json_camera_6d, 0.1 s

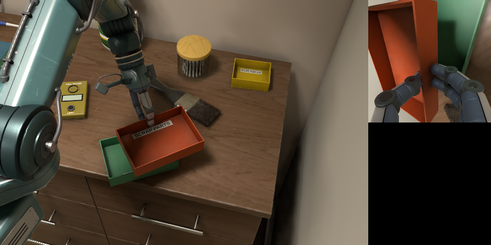R -79 -7 909, 26 91 34, -37 -23 90, 3, tips 0 -9 123, 10 8 123, -10 8 123. Camera 802, 1 -62 -78
{"arm": {"position": [-0.079, -0.007, 0.909], "rotation": [-0.894, 0.355, -0.273, -0.368, -0.234, 0.900], "gripper": 0.003, "thumb": [0.000, -0.009, 0.123], "index": [0.010, 0.008, 0.123], "middle": [-0.010, 0.008, 0.123]}}

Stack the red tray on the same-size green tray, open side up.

{"arm": {"position": [-0.112, -0.005, 0.927], "rotation": [-0.942, 0.263, -0.208, -0.273, -0.241, 0.931], "gripper": 0.000, "thumb": [0.000, -0.006, 0.121], "index": [0.010, 0.007, 0.123], "middle": [-0.010, 0.007, 0.123]}}
